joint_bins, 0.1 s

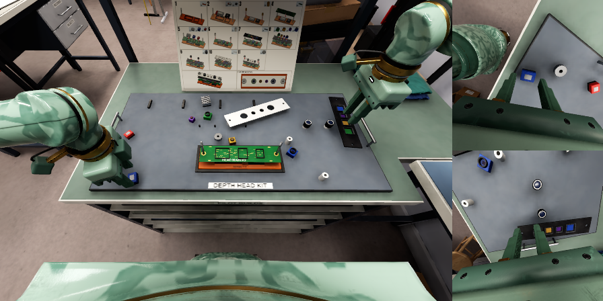R joints 115 62 -106 104 -116 101 -80, 496 -333 112, 0 1 -100, 100 -1 0, 25. L joints 90 66 -89 139 112 -106 35, 352 247 52, 0 0 -100, 95 31 0, 44. Torso joints 254. Base. Head 0 58. Camera 171 0 453, 53 0 -85, 0 -100 0

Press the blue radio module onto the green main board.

128 128 128 128 128 128 128 58 126 128 128 127 125 129 127 102 128 128 128 128 128 128
